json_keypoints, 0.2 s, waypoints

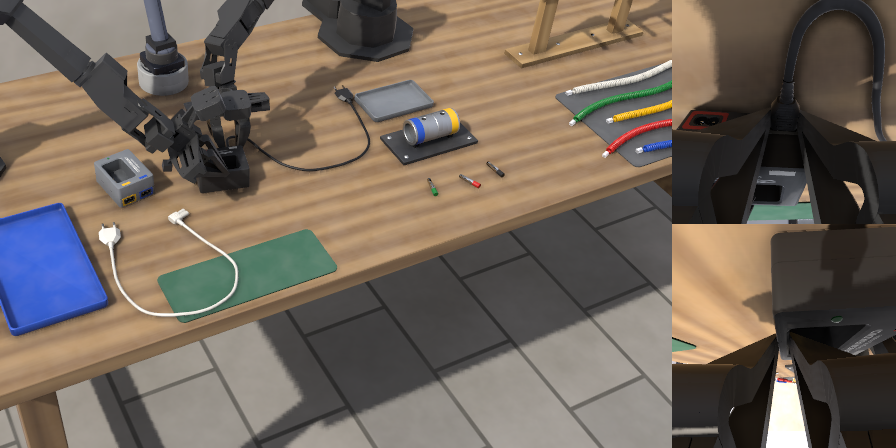R 354 -64 848, 21 68 -70, -95 31 1, 7. L 293 -14 822, 30 -8 -95, 31 95 1, 18. Camera 1464 -692 1910, -57 46 -68, 58 82 6
{"right": {"points": [328.6, -146.3, 932.4, 366.6, -68.6, 848.1, 340.9, -60.4, 848.5]}, "left": {"points": [257.5, -3.7, 936.2, 299.1, 4.2, 822.3, 287.6, -31.6, 821.8]}}

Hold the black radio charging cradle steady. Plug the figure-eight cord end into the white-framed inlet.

{"right": {"points": [328.4, -146.3, 932.3, 363.1, -67.3, 848.3, 344.0, -61.2, 848.5]}, "left": {"points": [256.9, -4.2, 935.9, 297.1, -0.6, 822.0, 288.9, -26.9, 821.6]}}
